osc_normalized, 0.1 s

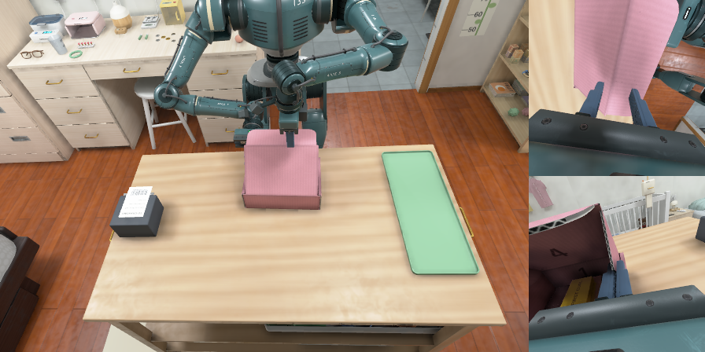R 472 -115 105, 99 -7 -16, -7 -100 0, 2. L 482 21 223, -10 1 -99, -99 7 10, 42. Base. Camera 1147 20 867, -63 -8 -77, -3 100 -9

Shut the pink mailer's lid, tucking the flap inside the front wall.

[0.000, 0.000, 0.000, 0.000, 0.000, 0.000, 1.00, 0.000, 0.000, 0.000, 0.000, 0.000, 0.000, 0.23, 0.000, 0.000, 0.000]
